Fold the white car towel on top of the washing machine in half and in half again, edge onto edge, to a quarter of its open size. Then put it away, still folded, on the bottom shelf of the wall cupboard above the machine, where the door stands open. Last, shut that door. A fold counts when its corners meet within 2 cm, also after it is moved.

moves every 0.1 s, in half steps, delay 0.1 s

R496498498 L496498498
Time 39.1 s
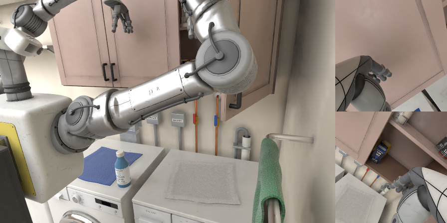C519 R523497430500600500538500592104t509490633i525612635m507613635r489613631e528513352 L449485511500600500462500408104t509510633i525388635m506387635r489387631e357473484

R482502506496500498500t501503501i500497501m500496500r500496500 L490512499t501496501i500504501m500504500r500504500
R462508520487502495500t501507501i500493501m500493500r500493500 L478534502t501493501i500507501m500507500r500507500
R433516537477504490500t502510500i500490500m500490500r500490500 L465562507500502500500t502490500i500510500m500510500r500510500
R409522553471506487500t502511500i500490500m500489500r500489500 L451584513500504500500t502490500i500510500m500511500r500511500
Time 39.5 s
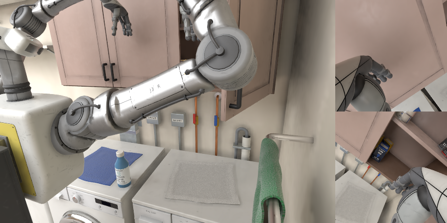C519 R519498432502600494539504592096t509495634i525607636m506608635r489608631e528511354 L447490511500600500462500408096t510505634i525393636m506392635r489392631e354474486

R395526562467506487500t502509499i500491499m500489500r500489500 L445600513t502490500i500510500m500511500r500511500e432532545
R394528563465506487500t501509500i500491500m500489500r500489500 L445604511500504498500t502490500i500510500m500511500r500511500e433532539
R397530558463508488500t502510500i500490500m500489500r500489500e461416596 L448604507t502490500i500510500m500511500r500511500
R401532556464508485500t502510500i500490500m500489500r500489500e445412598 L452602505498504500500t502490500i500510500m500511500r500511500
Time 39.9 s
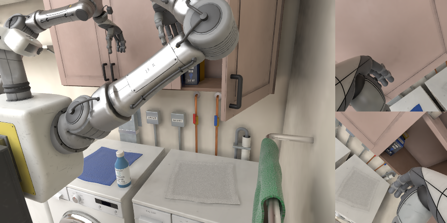C519 R499504444511595470544522587071t511507634i525595636m506594635r489594631e524496369 L437510514501600501459501409070t512492634i525406636m506406635r489406631e340479495

R409538555465506487500t502511500i500489500m500489500r500489500e433414595 L454602506t502490500i500510500m500511500r500511500
R417548558467506487500t502511500i500489500m500489500r500489500e424422592 L457606508500504500500t502490500i500511500m500511500r500511500
R437558556471498489500t502510501i500489500m500495500r500495500e438446586 L461602510t502491500i500507500m500505500r500505500
R457566550475486490500i500495500m500495500r500495500e453468573 L469594509500502500500t501493500i500506500m500505500r500505500
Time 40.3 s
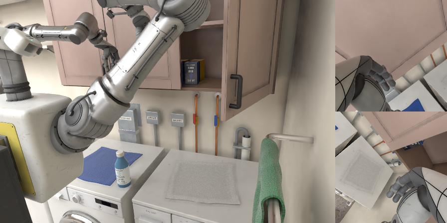C519 R482512455518583447552538577044t514520634i525581636m506580635r489580631e511479388 L429532516500600501457501410045t514480634i525419636m506420635r489420631e328487501

R482576542477474494500t500502500i500496500m500496500r500497500e474488561 L479586508500502500500t500498500i500504500m500504500r500503500
R502588538480468498500m500499500e493508557 L486586505t500498500
R514596539482466498500t501508498i500494499m500497499 L490586505502502500500t500491498i500507498m500503499
R520604540482466498500t500501500i500499500m500499500 L493588507502502500500t500499500i500501500m500501500
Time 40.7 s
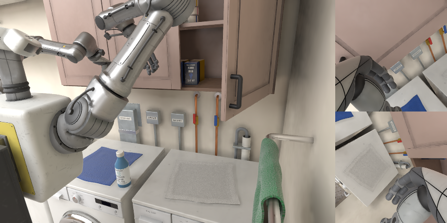C519 R479528464532572438540550577036t514524634i525576636m506577635r489577631e504475401 L424551518501600501456501410035t514476634i525424636m506424635r489423631e323495506

R520606542482466498500t500505499i500497499m500498499 L493588509i500499500
R518608542482464498500t499497501i500503501m500500501 L491590509502502498500m500499501
R518608540482464498500i500502500e514544565 L489590509m500499500
R520606538482464498500e510546565 L489590507502502498500
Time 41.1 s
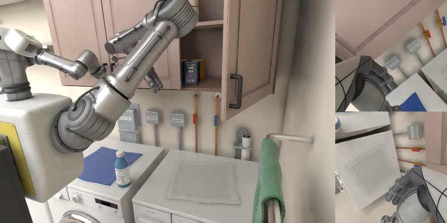C519 R484550473548562438522560577031t515527634i525574635m506575635r489577631e507482415 L423569520501600502455503411034t514474634i525425635m506425636r489423631e322505512

R520604538484466498500 L491588507
R520606538484464498500 L491590507502502500500e504556524
R522608538482464498500 L491588507502502500500
R522608538482464498500 L491590507502502498500
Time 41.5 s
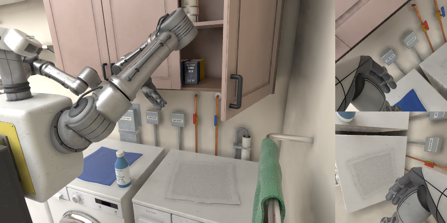C519 R488571482564552444506570571034t514525634i525575635m506576636r489577631e509492429 L421588522501600504454504411035t514475634i525424635m506424635r489423631e322517517

R520598536484468498500 L493582507502502498500
R517582531486472497500 L492570505
R512554519492480499500 L494546503502502500500
R507524505 L496520498
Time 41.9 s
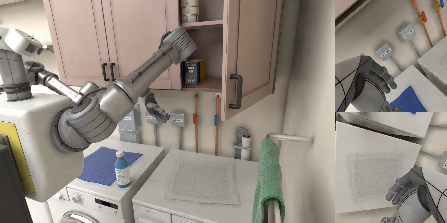C519 R492590490576544452494579561034t514525634i525576635m506576636r489577631e509504441 L420604524502600504453505412035t514475634i525424635m506424635r489423631e322529521

hold
hold
R500498498500500500500
hold
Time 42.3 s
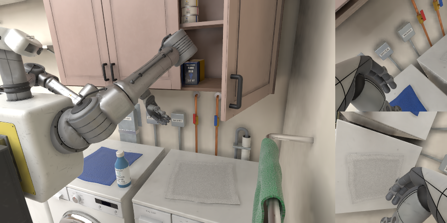C519 R493592490577544454492578562034t514525634i525576635m506576636r489577631e510507442 L419605524502600505452505412035t514475634i525424635m506424635r489423631e322532522

hold
R496500500500498500500e506514503
R494502505500494502500e509522507
R491508513502488504500e511532509
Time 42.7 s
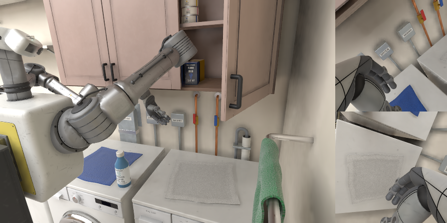C519 R493592491577544454491579561034t514525634i525576635m506576636r489577631e510508442 L419605524502600505452505412035t514475634i525424635m506424635r489423631e322532522

R486514523502482504500e515544513
R481520532503478506500e518560516
R480524540505474508500e522572516
R478524544509470509500e527584511
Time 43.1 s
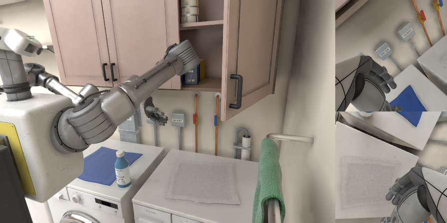C519 R490596497581547465481577560034t514525634i525576635m506576636r489577631e513516444 L419605524502600505452505412035t514475634i525424635m506424635r489423631e322532522

R482522546511470509500e531598507
R488520547513470509500e528606503
R496518547515472507500e528618497
R508514543518476504500e531624485
